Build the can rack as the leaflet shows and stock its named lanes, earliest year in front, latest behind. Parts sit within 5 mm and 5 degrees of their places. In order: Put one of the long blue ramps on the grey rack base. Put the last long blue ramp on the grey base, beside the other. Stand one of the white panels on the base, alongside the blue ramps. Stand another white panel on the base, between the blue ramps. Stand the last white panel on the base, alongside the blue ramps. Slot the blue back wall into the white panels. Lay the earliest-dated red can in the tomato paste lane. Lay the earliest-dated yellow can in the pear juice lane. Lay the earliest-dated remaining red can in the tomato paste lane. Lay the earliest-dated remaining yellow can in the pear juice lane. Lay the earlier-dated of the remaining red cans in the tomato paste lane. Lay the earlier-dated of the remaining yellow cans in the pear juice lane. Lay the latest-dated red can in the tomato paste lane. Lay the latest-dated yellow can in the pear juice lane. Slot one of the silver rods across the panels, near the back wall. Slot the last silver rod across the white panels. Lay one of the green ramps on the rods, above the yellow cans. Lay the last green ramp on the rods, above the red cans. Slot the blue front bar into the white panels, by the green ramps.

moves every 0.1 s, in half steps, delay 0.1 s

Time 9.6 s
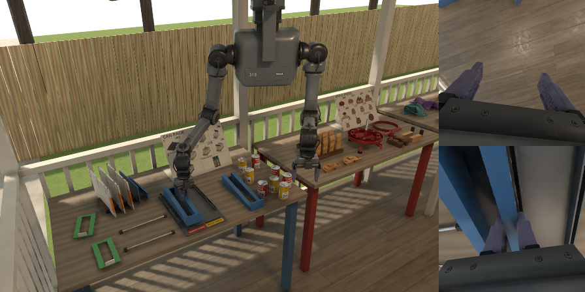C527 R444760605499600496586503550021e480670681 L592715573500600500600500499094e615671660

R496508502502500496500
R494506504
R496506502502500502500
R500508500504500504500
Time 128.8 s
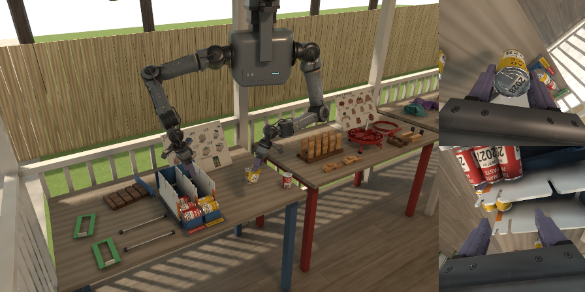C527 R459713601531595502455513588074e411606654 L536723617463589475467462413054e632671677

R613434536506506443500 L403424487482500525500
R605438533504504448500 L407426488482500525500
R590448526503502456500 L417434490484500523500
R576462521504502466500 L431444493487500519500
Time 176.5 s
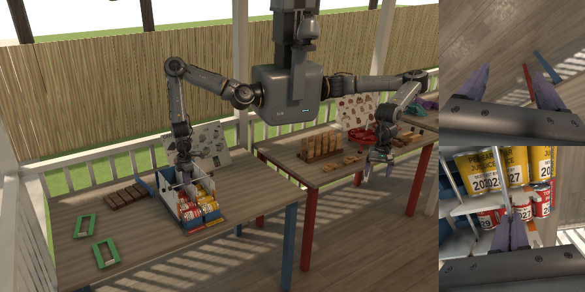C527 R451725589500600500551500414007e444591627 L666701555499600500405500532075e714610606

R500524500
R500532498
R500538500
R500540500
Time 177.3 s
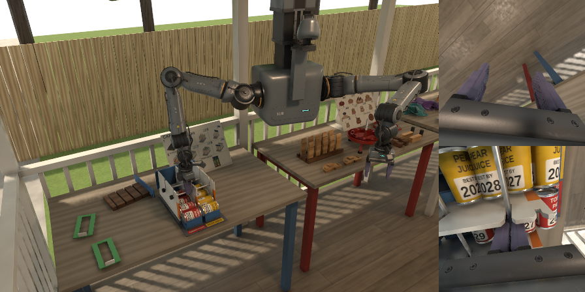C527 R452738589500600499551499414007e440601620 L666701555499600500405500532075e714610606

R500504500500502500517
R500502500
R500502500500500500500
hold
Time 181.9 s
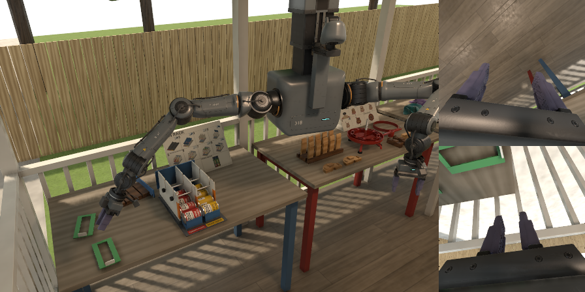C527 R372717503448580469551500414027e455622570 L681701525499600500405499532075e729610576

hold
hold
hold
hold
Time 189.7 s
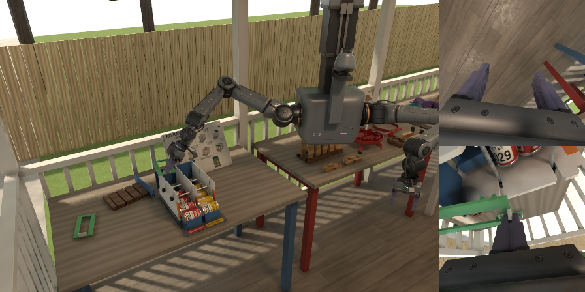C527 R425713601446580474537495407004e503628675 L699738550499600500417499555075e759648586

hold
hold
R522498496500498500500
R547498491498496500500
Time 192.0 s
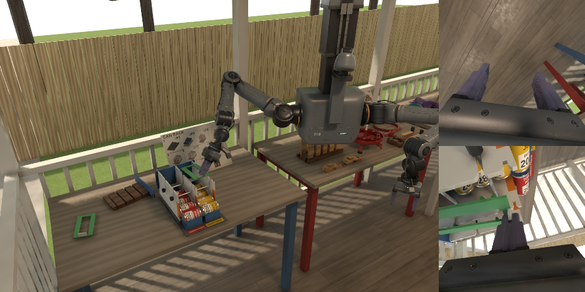C527 R469714593452579462550488414004e510624685 L699738550499600500417500555075e759648586

hold
R500504502
R500508502
R500516500
R500524500
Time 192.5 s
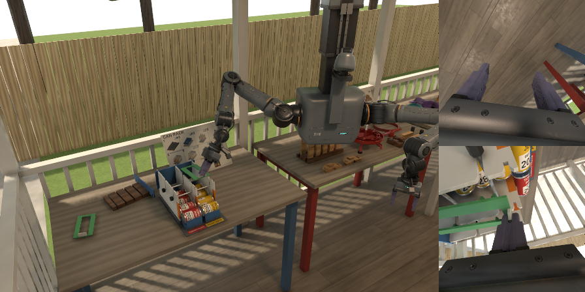C527 R469715593452579462550488414004e510624685 L699738550499600500417499555075e759648586

R500532500
R500540500
R500546500
R500550500
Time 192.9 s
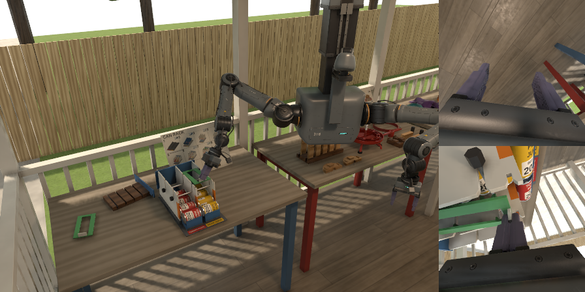C527 R469722593452579462550488414004e507627683 L699738550499600500417500555075e759648586

R500542502
R500530502
R500518500
R502510500
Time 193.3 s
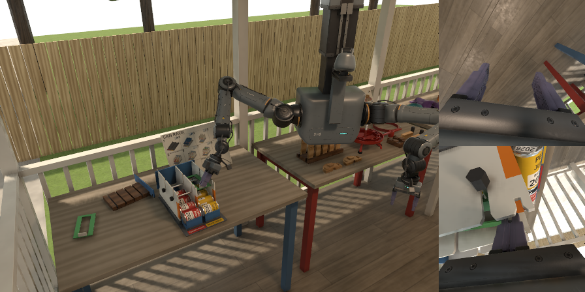C527 R469731593452579462550488414004e505630680 L699738550499600500417500555075e759648586

hold
R500500500500500498515
hold
hold
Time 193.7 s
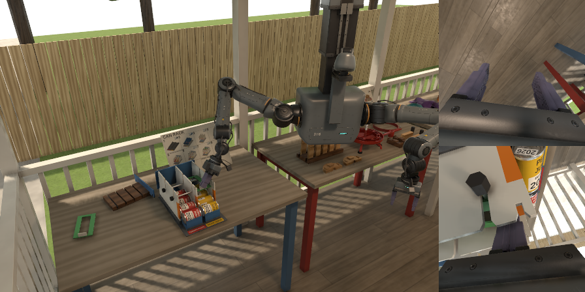C527 R469733593453579462550488414004e504631680 L699738550499600500417500555075e759648586

hold
hold
R500502500
hold
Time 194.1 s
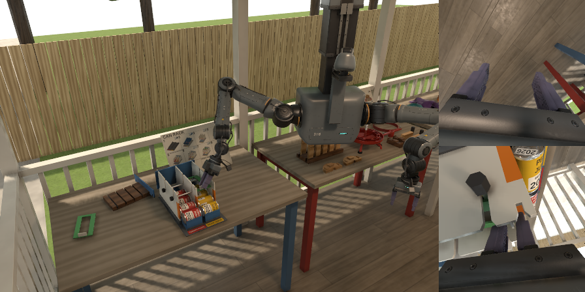C527 R469733593453579462549488414019e504631680 L699738550499600500417500555075e759648586

hold
hold
R500482500
R500464500500498502507
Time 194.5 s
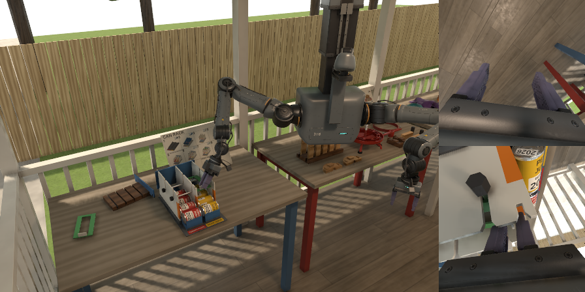C527 R469732593453579462549488414019e504631680 L699738550499600500417500555075e759648586

R492456503504494502500
R480454505510488503500
R464466508519478507500
R451480511527468510500
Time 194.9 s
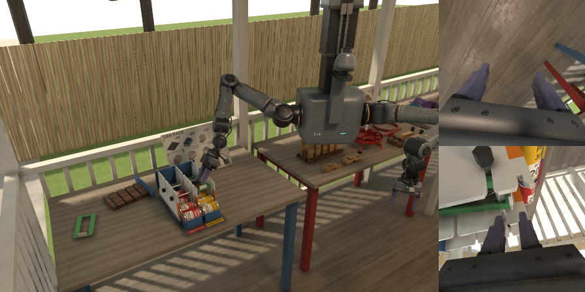C527 R467723594454580463556494417026e507627683 L699738550499600500417499555075e759648586

R437484514533460512500
R431484519537456511500
R429484519539454513500
R427486519539454513500
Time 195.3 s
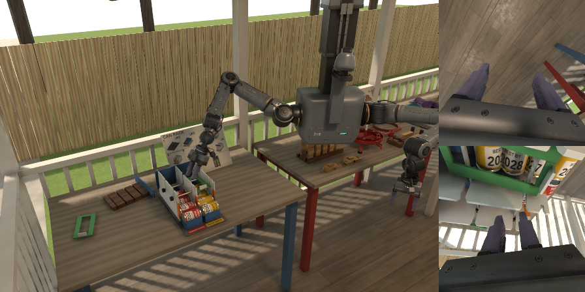C527 R453719597457585470578518440026e508623679 L699738550499600500417499555075e759648586

R427488519537454513500
R427488519537454513500
R427486519539454515500e492486446
R427486519539454515500e494486442
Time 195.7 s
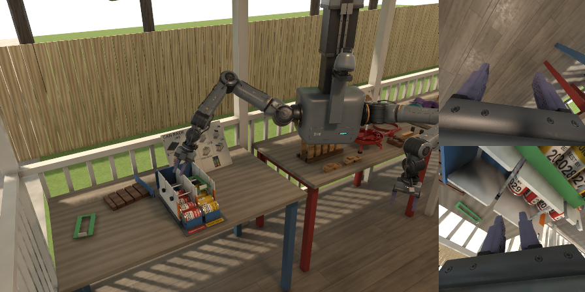C527 R436716602457588481590539479026e506620670 L699738550499600500417499555075e759648586

R427486517539454513500
R427486517537454513500
R425486519537454515500
R425486519539454515500
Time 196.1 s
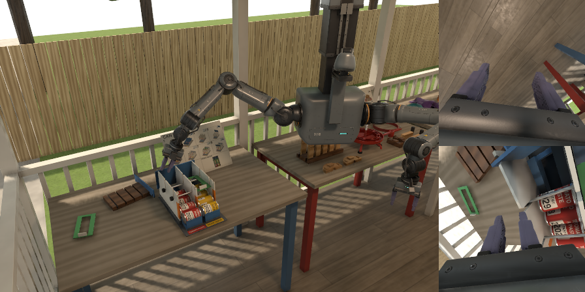C527 R420713606453588491585548524026e504618658 L699738550499600500417500555075e759648586

R425484517539454513500
R425486519539454513500
R425486517537454515500
R425484517537454515500
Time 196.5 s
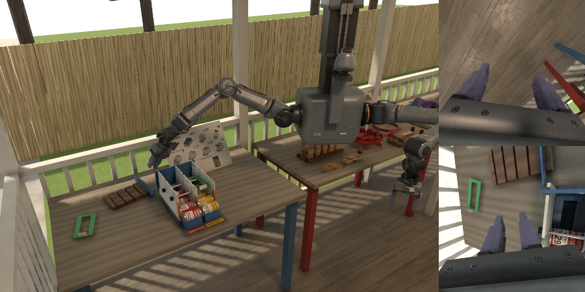C527 R403710610446584499564541565026e502621646 L699738550499600500417500555075e759648586

R427484517539454513500
R425484517539454513500
R427484515537454513500
R431486515533456514500
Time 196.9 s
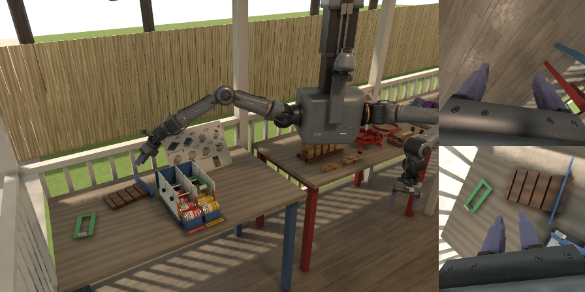C527 R387707614438579502532522592026e500628637 L699738550499600500417500555075e759648586

R441488512529462512500
R453490509525470510500
R466492504517480509500
R478496504510488505500
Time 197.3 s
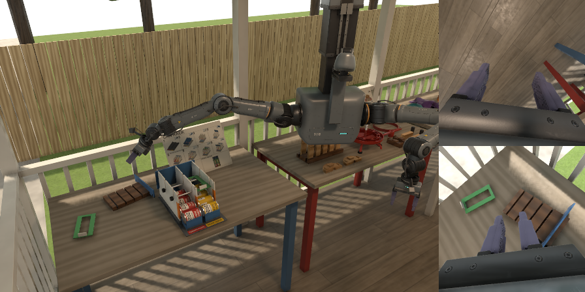C527 R375704616432573501505503600026e497637633 L699738550499600500417500555075e759648586

R490498503504494502500
hold
hold
hold
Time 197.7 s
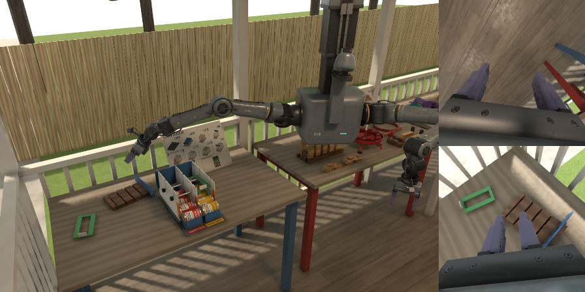C527 R373704616431572501501500600026e496640632 L699738550499600500417500555075e759648586

hold
B500497502
B499488506
B498476513
R492494501 B497464519
B496454525
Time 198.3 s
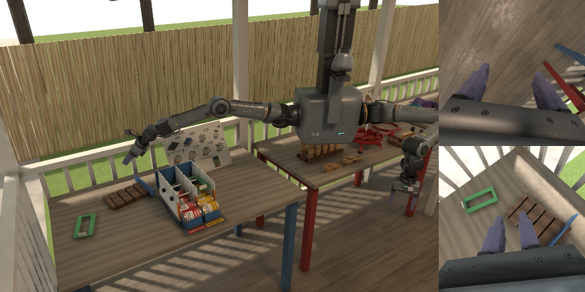C527 R369705612431572499499500600026e491640630 L697738551500600500416500554075e755648589

B495447529
B494442532
R500498500 B495438534
B495437535
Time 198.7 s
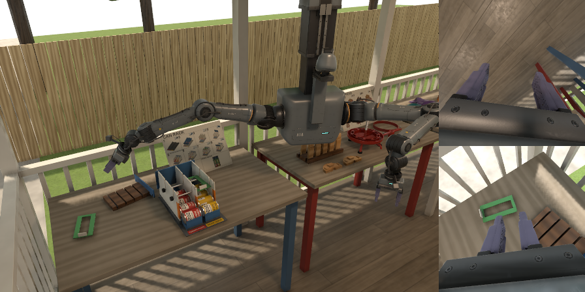C527 R351704591431572493491500600026e472640619 L682738559499600500411499546075e738648602

B495440533
B495446530
B496452526
B497461521
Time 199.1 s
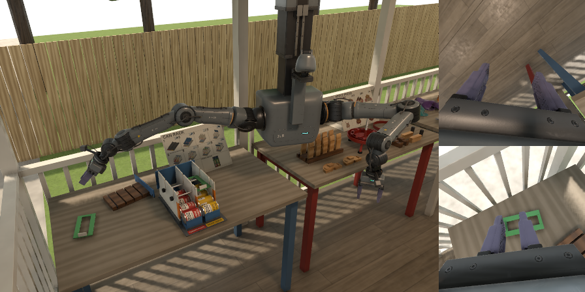C527 R332703564432572486480500598026e450640605 L665738566499600500407499537075e716648614

B497472515
B498485509
hold
hold
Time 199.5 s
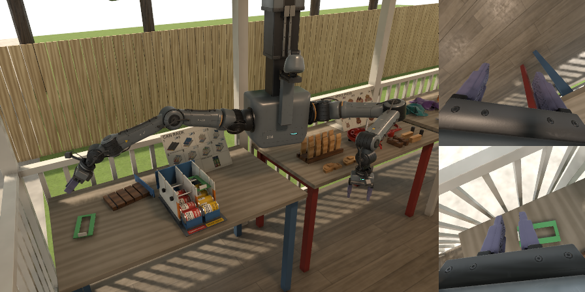C527 R323703550433572483476500597026e439640597 L656738569499600500405499532075e705648619

hold
hold
hold
hold
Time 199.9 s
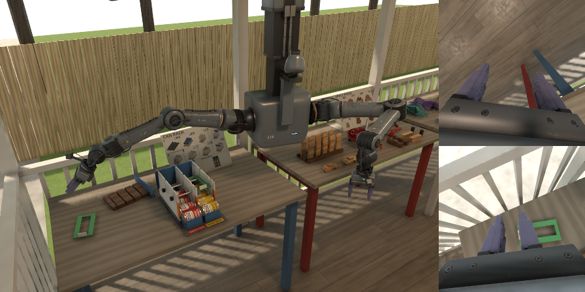C527 R324704550433572483476500597026e440640597 L657738569499600500405500532075e705648619

hold
R500502500 L500502500
R500510500e500510500 L500510500e500510500
R500522500e500522500 L500522500e500522500
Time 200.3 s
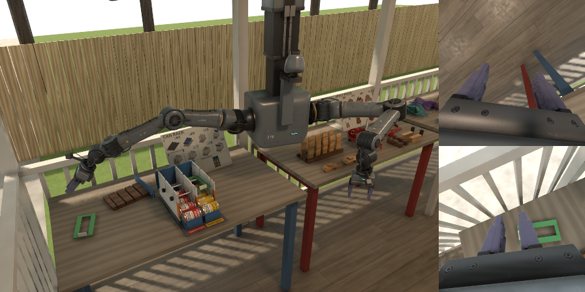C527 R324704550433572483475500597026e440640597 L657738569499600500405499532075e705648619

R500534500e500534500 L500534500e500534500
R500544500e500542500 L500544500e500542498
R500552500e498546500 L500550500e500546498
R500542500e500540500 L500542500e500540500
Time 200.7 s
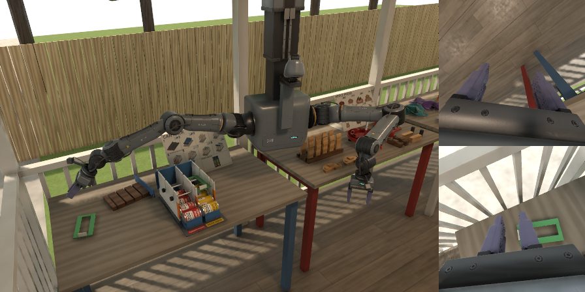C527 R324711550433572483476500597026e439647597 L657746569499600500405499532075e705655619

R500538500e500538500 L500540500e500538500
R500538500e500538500 L500538500e500538500
R500538500e500538500 L500538500e500538500
R500534500e500536500 L500536500e500538500
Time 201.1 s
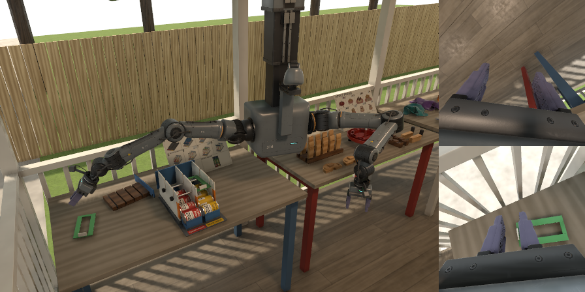C527 R324721550433572483476500597026e439656597 L657755569499600500405500532075e705664619

R500538500e500538500 L500538500e500538500
R500538500e500538500 L500538500e500538500
R500538500e500538500 L500536500e500538500
R500536500e500536500 L500534500e500536500
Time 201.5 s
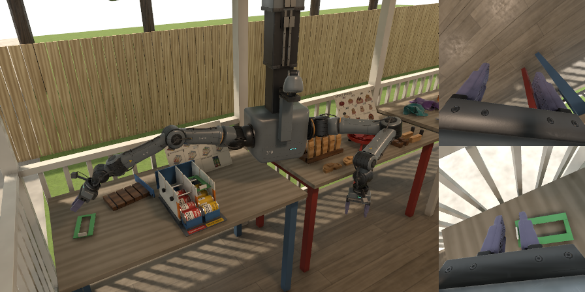C527 R324729550433572483476500597026e439665597 L657764569499600500405500532075e705672619

R500536500e500536500 L500536500e500536500
R500536500e500536500 L500536500e500536500
R500534500e500536500 L500536500e500536500
R500528500e502534500 L500530500e500534502
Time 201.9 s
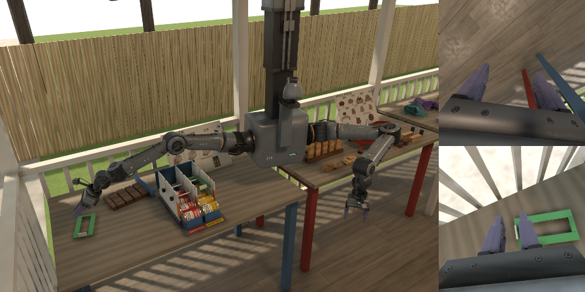C527 R324737550433572483475500597026e439673597 L657772569499600500405500532075e705680619

R500518500e502524500 L500518500e500524502
hold
hold
hold
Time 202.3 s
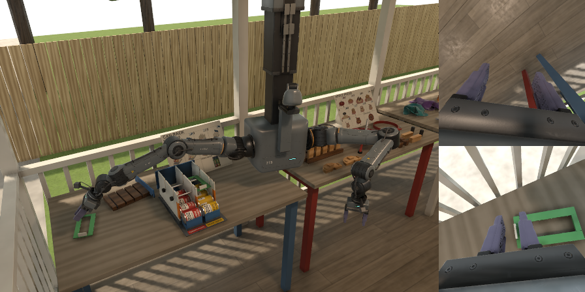C527 R324741550433572483475500597026e440678597 L657776569499600500405500532075e705685620

hold
hold
R500522500
R502546498
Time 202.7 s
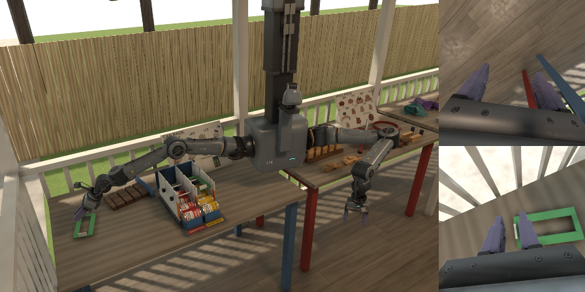C527 R324741550433572483475500597026e440678597 L657776569499600500405500532075e705685619

R504566498
R504572498
R502570500
R500560498
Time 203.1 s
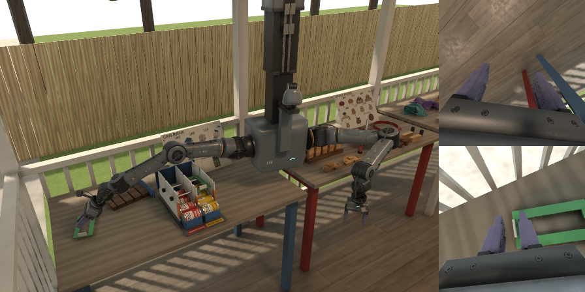C527 R325754550433572483476500597026e438685596 L657776569499600500405500532075e705685619

R500548498
R500536500
R500520500
hold
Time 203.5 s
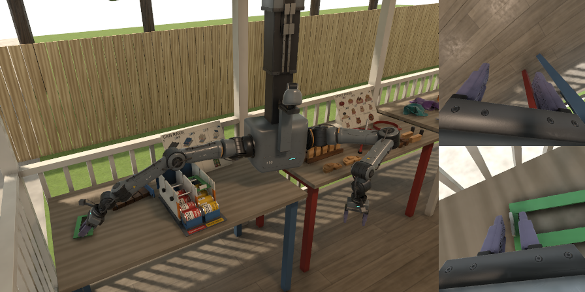C527 R325765549433572483476500597026e438693595 L657776569499600500405500532075e705685619

hold
R500500500500500500474
R500502500
hold
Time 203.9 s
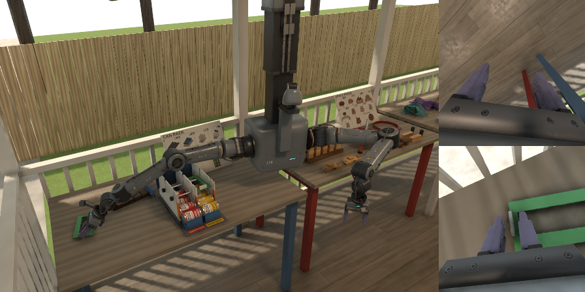C527 R325766549433572483476500597026e437693595 L657776569499600500405500532075e705685619

R500502500
hold
hold
hold
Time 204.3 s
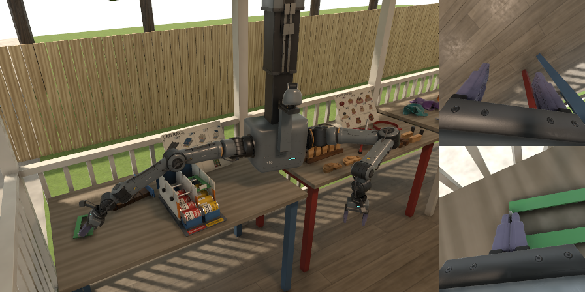C527 R325766549433572483476500597004e438694595 L657776569499600500405499532075e705685619

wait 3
R502502502
hold
R502502502
hold
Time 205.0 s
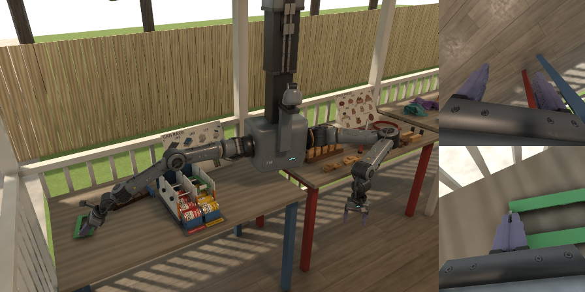C527 R325766550433572483476500597004e437693595 L657776569499600500405499532075e705685619

hold
hold
R502496500 L500494500
R502486500e500484500 L500484500e500484500
R500472500e500472500 L500474500e500472500
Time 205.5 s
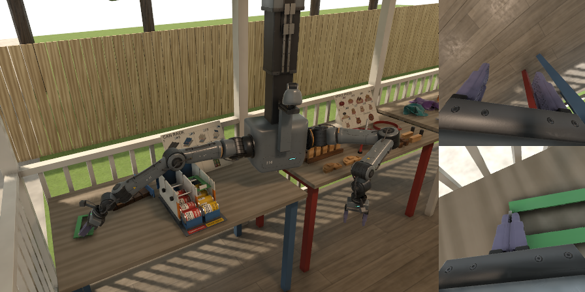C527 R325766550433572483476500597004e437693595 L657776569499600500405499532075e705685619

R498462500e500462500 L500464500e500464500
R498454498e500454500 L500456500e500458502
R500446500e500448500 L500448500e500452502
R500452500e500452500 L500452500e500456500
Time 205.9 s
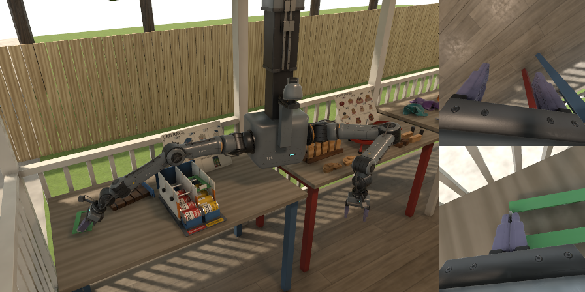C527 R325758550433572483476500597004e437685595 L657767569499600500405500532075e705677620

R500456500e500456500 L500456500e500458500
R500458502e500456500 L500458500e500458500
R500458500e500456500 L500460500e500458500
R500458500e500458500 L500460500e500458500
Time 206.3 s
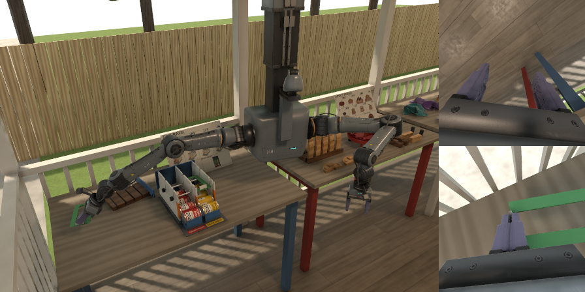C527 R325748550433572483476500597004e438674595 L657757569499600500405500532075e705668620

R500458500e500458500 L500458500e500458500
R500458500e500458500 L500458500e500458500
R500458500e500456500 L500458500e500458500
R500456500e500456500 L500456500e500456500
